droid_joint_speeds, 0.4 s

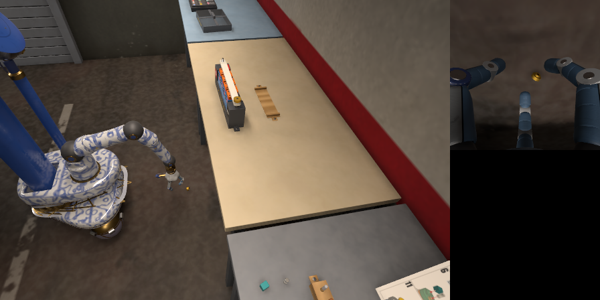R joints 2 66 4 95 -12 19 -49, 521 15 145, 0 0 -100, 50 87 0, 59, tips 0 -38 147, 32 19 146, -32 19 147. Torso joints 24. Base. Camera 628 -995 1607, 15 64 -75, 98 -19 3

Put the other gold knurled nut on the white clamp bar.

[0.00, 0.00, 0.00, 0.00, 0.00, 0.00, 0.00, 0.58, 0.000, 0.000, 0.000, 0.000, 0.000, 0.000, 0.000, 0.000, 0.000, 0.000, 0.170, 0.058, -0.004]
